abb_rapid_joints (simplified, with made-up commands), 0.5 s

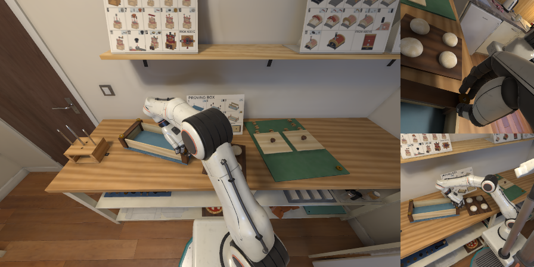R joints -37 36 78 -57 126 118, 513 253 1007, 2 -1 -100, -56 -83 0, 20, tips 22 47 176, 34 88 178, 8 87 177, -15 61 79, -31 60 72. Torso joints 544. Base. Head 0 44. Camera 24 159 1614, 72 0 -70, 0 -100 0
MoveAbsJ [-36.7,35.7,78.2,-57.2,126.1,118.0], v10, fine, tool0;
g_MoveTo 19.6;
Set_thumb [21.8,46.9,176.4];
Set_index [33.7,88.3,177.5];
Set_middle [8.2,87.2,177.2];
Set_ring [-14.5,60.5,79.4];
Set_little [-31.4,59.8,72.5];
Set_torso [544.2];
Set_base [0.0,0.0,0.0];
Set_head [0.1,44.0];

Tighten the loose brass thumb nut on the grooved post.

MoveAbsJ [-26.3,38.8,72.9,-34.3,129.4,153.8], v200, fine, tool0;
g_MoveTo 5.4;
Set_thumb [22.0,51.8,175.5];
Set_index [33.7,86.2,177.5];
Set_middle [8.2,84.9,177.0];
Set_ring [-14.0,60.5,79.8];
Set_little [-30.8,59.8,72.5];
Set_base [-0.1,0.0,0.0];
